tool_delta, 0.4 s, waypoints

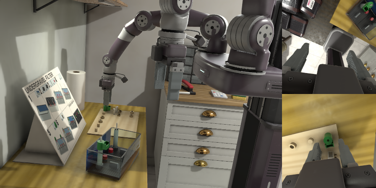R -137 459 1402, -1 100 0, 9 0 100, 45. L 83 186 711, 1 100 0, -27 0 96, 94. Base. Camera 519, 3 28 96, 100 -9 0

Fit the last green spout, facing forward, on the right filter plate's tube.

R500499528500500494500 L500500500500500500500 B500500500
